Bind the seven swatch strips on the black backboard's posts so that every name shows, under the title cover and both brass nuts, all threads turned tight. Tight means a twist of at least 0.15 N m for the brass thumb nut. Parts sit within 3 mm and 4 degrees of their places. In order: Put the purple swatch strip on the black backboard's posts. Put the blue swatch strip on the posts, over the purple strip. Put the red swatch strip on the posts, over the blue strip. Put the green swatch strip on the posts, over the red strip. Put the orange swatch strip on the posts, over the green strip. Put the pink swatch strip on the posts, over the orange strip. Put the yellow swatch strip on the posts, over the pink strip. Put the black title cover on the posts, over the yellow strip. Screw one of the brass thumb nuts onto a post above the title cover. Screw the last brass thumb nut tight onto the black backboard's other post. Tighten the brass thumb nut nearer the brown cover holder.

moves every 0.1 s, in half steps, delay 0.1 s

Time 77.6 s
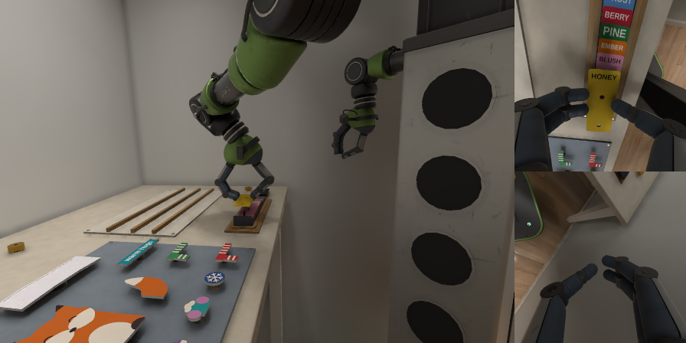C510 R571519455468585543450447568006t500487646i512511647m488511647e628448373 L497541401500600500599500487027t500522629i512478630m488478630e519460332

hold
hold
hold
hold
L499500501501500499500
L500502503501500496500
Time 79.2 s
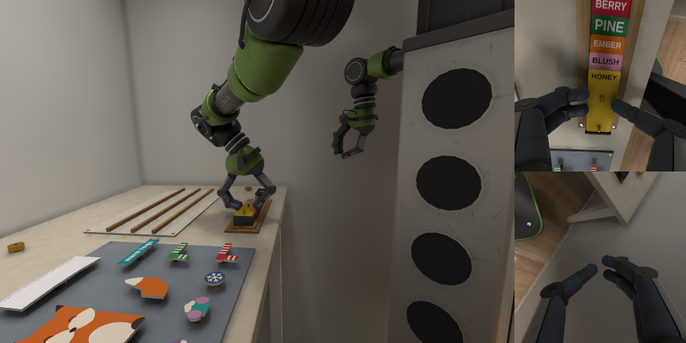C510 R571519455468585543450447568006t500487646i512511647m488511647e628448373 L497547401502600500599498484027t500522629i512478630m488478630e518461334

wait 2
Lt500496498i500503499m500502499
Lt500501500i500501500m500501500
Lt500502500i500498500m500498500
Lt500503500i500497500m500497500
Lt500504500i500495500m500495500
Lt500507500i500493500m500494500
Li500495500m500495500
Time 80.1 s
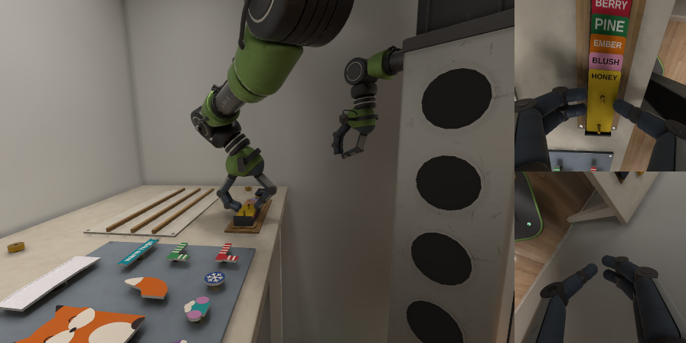C510 R571519455468585543450447568006t500487646i512511647m488511647e627448373 L497548401502600500599498484034t500526629i512475631m488475630e518461334

hold
Lt500502501
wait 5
L501490499
L501472499
L503460511
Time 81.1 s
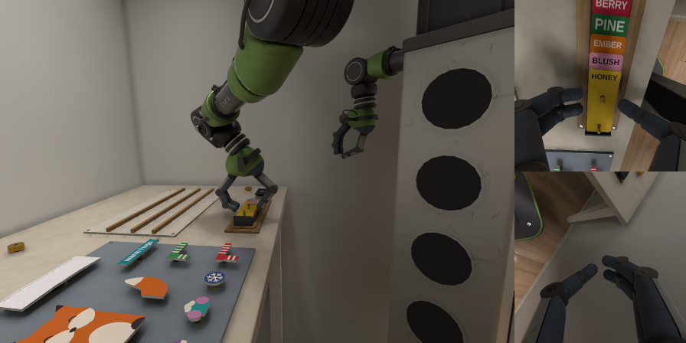C510 R571519455468585543450447568006t500487646i512511647m488511647e628448373 L497547401502600500599498484044t500531630i512471631m488471631e518461334

L506454532
L511464567
L517478605
L522492635501500501500
L527500653
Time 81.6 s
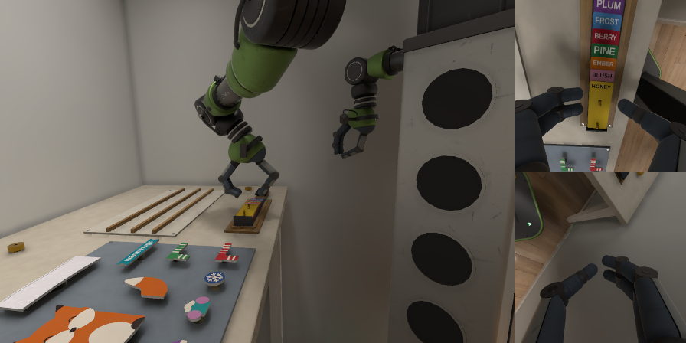C510 R571519455468584543450447568006t500487646i512511647m488511647e628448373 L499540410502600500599498484044t500531630i512471631m488471631e515461338

L529502660
L529502663501500501500
L529508655
L525518638
L521526607500500500500
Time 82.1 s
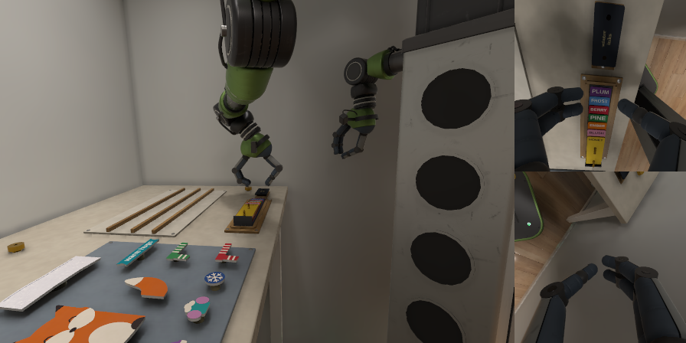C510 R570519455469585543450447568006t500487646i512511647m488511647e628448373 L504541441500600500599500484044t500531630i512471631m488471631e506461364

L514526573
L509522544
L504516522
L502510510
L502506504
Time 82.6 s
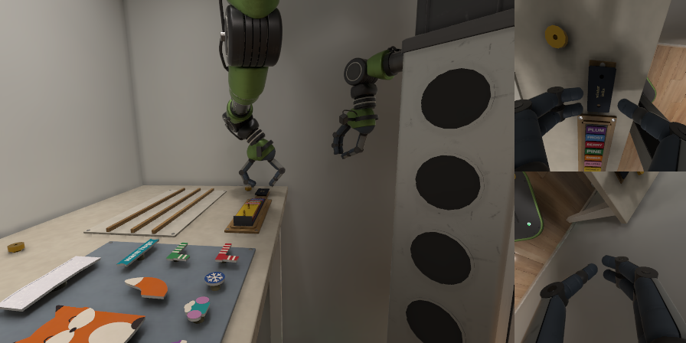C510 R571519455469585543450447568006t500487646i512511647m488511647e628448373 L507546457500600500599500484044t500531630i512471631m488471631e504456382

hold
hold
hold
hold
hold
hold
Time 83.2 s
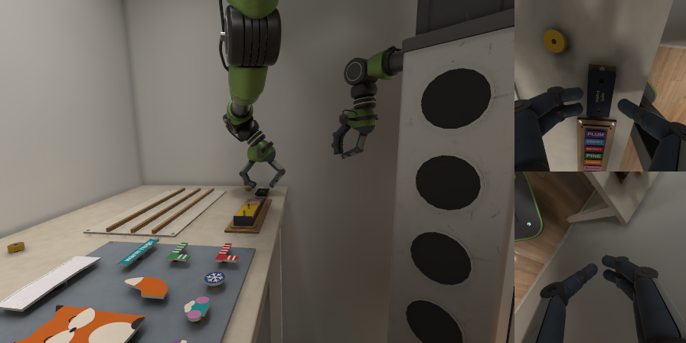C510 R570519455468585543450447568006t500487646i512511647m488511647e628448373 L507547457500600500599499484044t500531630i512471631m488471631e503456383

hold
L500498497
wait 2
L498506496
L500514494t500495500i500504500m500504500
L500520494i500505500m500505500
L500520497t500495500i500505500m500505500
Lt500495500i500505500m500505500
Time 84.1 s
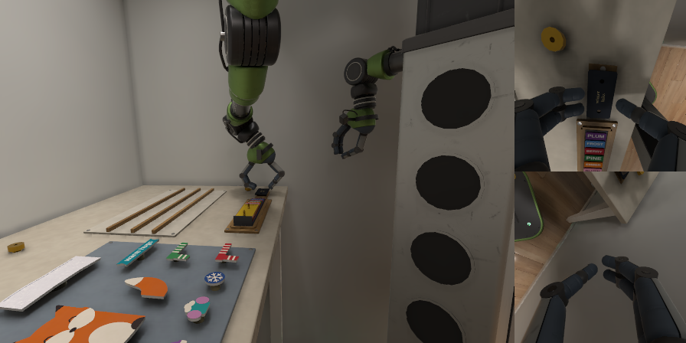C510 R570519455468585543450447568006t500487646i512511647m488511647e627448373 L507549457500600500599500484038t500528630i512473631m488473630e503456383

Lt500495500i500505500m500505500
Lt500495500i500505500m500505500
Lt500495500i500505500m500505500
Lt500499500i500501500m500501500
Lt500497498i500502499m500502499
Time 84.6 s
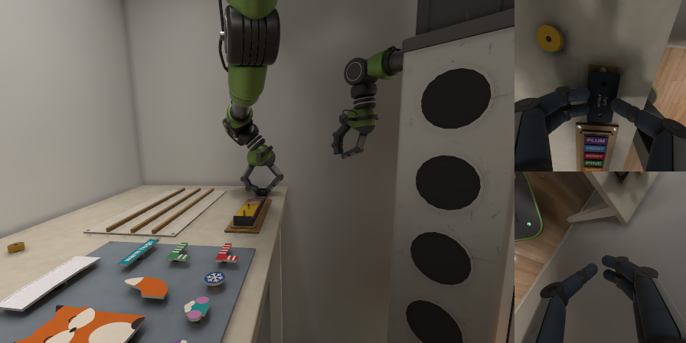C510 R570519455468585543450447568006t500487646i512511647m488511647e627448373 L507550457501600500599499484027t500522630i512479631m488479631e503455384

Lt500494496i500504497m500504497
L501496499t500492496i500506497m500506497
L500478497
L501460496
L498444485
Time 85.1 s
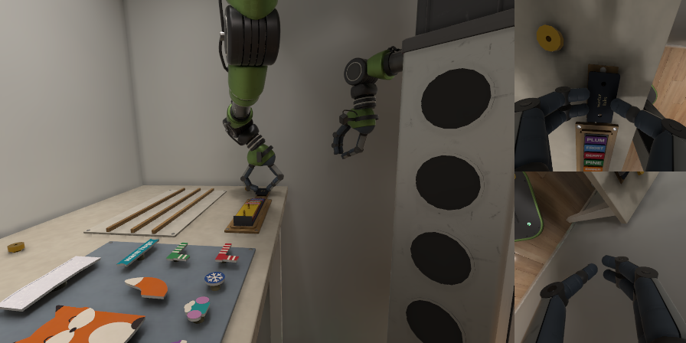C510 R570519455469585543450447568006t500487646i512511647m488511647e628448373 L507550457501600500599499484027t500522629i512478631m488478631e503455384

L494440468
L489452433
L483470397
L479486366
L476494347
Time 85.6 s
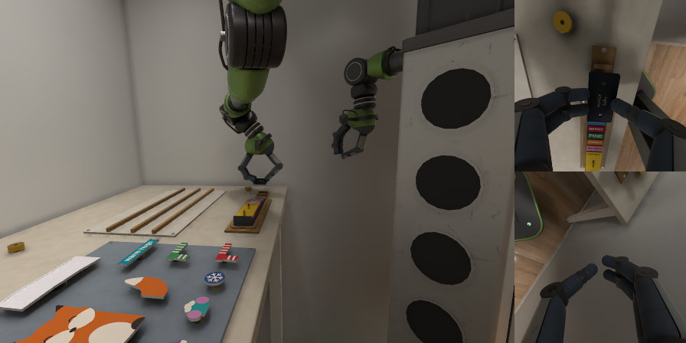C510 R571519455468585543450447568006t500487646i512511647m488511647e627448373 L505540449501600500599499484027t500522629i512478631m488478631e505460371

L474496337
L475498335
L475498338
L477500345
L480502365499500501500
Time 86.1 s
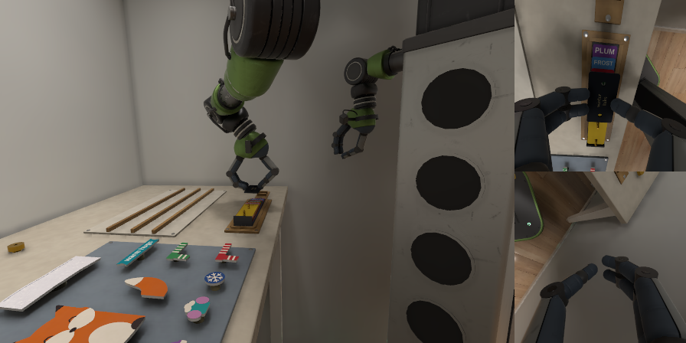C510 R570519455468585543450447568006t500487646i512511647m488511647e627448373 L500539418501600501599499484027t500522629i512478631m488478631e512462343

L486506392
L490514428
L494522459
L496520480
hold
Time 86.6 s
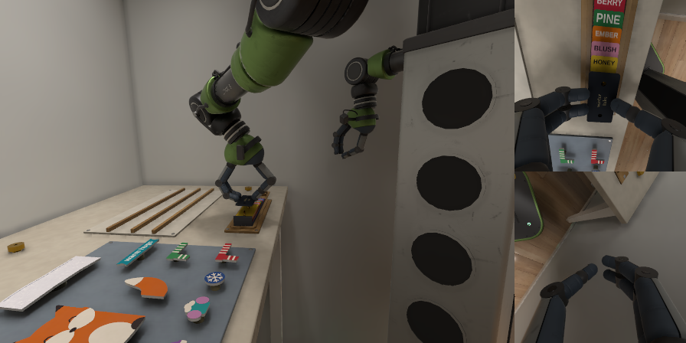C510 R571519455468584543450447568006t500487646i512511647m488511647e627448373 L497541397500600500599500484027t500522629i512478631m488478631e521459330

hold
hold
hold
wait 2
L500500503
hold
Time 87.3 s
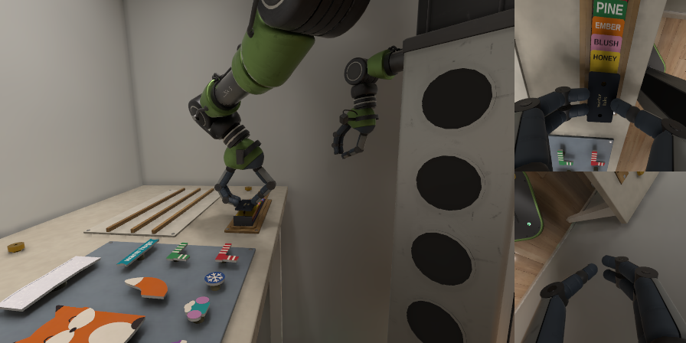C510 R571519455468585543450447568006t500487646i512511647m488511647e628448373 L497543396500600500599500484027t500522629i512478631m488478631e522459330

hold
hold
L500500500
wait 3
L500500500498500496500
L500502500500500494500
L500506500
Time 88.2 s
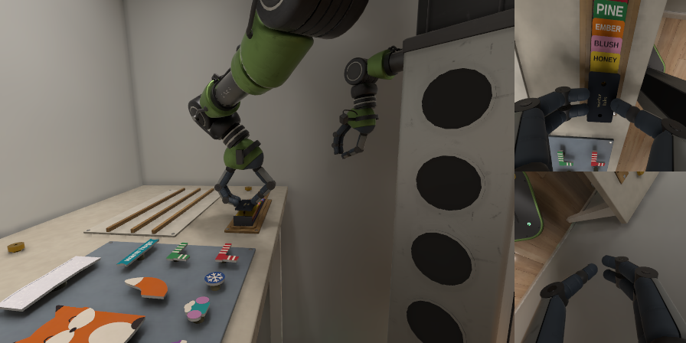C510 R571519455468585543450447568006t500487646i512511647m488511647e628448373 L497543397502600500599498484027t500522629i512478631m488478631e521460331

L500510500
L500512500
L500512500
L500510500
L500510500
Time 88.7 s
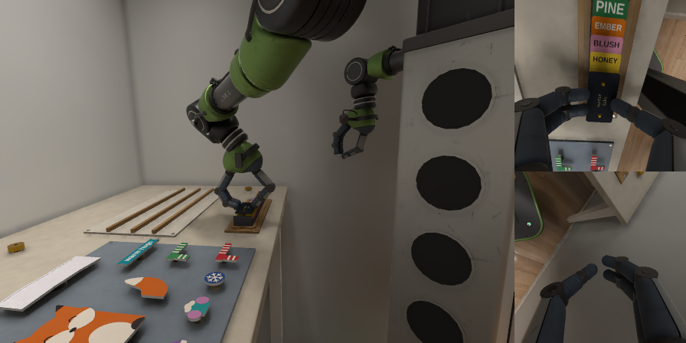C510 R571519455468585543450447568006t500487646i512511647m488511647e627448373 L497545397503600500599497484027t500522629i512478631m488478631e521460331

L500510500
L499510499
hold
hold
L500500500
hold
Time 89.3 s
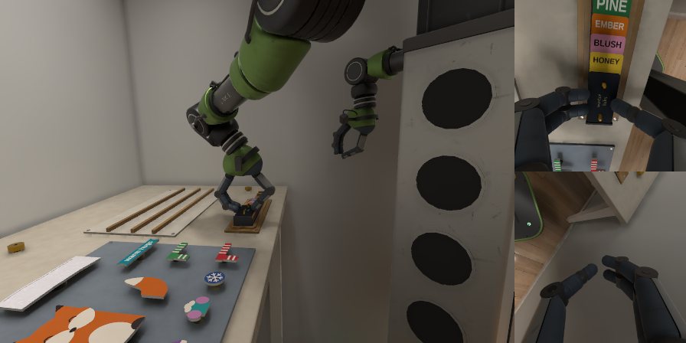C510 R571519455468585543450447568006t500487646i512511647m488511647e628448373 L496546397503600500599497484027t500522629i512478631m488478631e521460332

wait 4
L501500499501500499500
L503498497507498498500
L503500497510498498500
L503502497
L500504497
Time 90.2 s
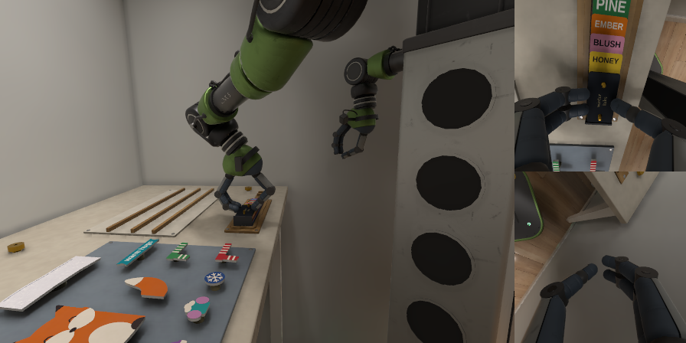C510 R570519455468585543450447568006t500487646i512511647m488511647e627448373 L497546397503600502599497484027t500522629i512478631m488478631e522460331

L500508497
L501508499501500499500
L500500500500500500500
hold
hold
hold
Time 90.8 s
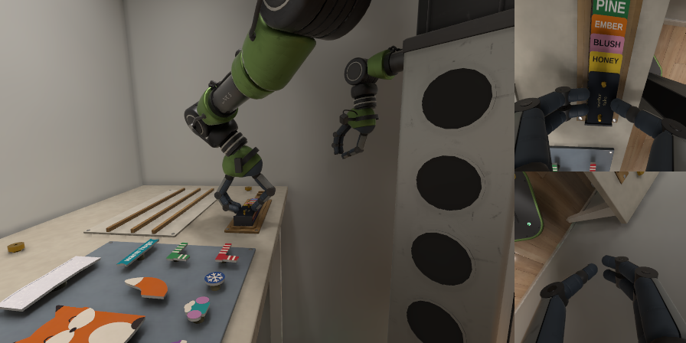C510 R571519455468585543450447568006t500487646i512511647m488511647e627448373 L497547396504600504599497485027t500522629i512478631m488478630e522460331

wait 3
L501500499504500498500
L501498499507500498500
L503500497507498498500
L501504499
L501508499503500500500
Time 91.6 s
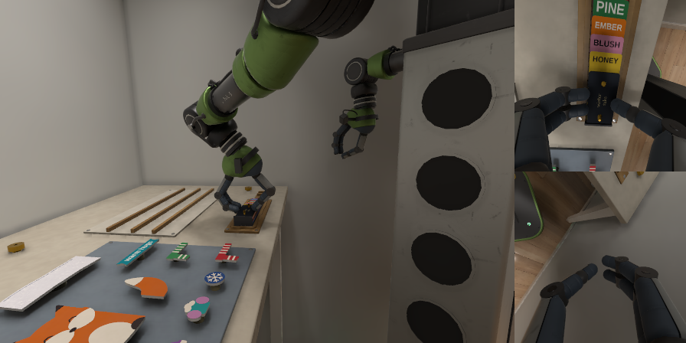C510 R570519455468585543450447568006t500487646i512511647m488511647e628448373 L497546396504600507599497485027t500522629i512478631m488478630e523459330

L501510499
L501500499500500500500
hold
hold
hold
